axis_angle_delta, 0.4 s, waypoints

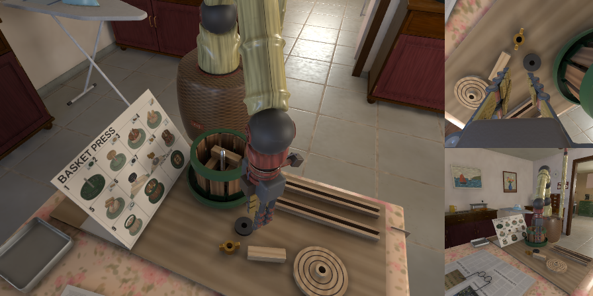R 512 408 931, -1 0 -100, -51 -86 0, 31. Base. Camera 852 516 1519, -60 -36 -71, -52 86 0

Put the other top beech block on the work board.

position: -3.6 -3.8 4.3; rotation: 0.01 0.02 1.00 33.9
base: 0.0 0.0 0.0
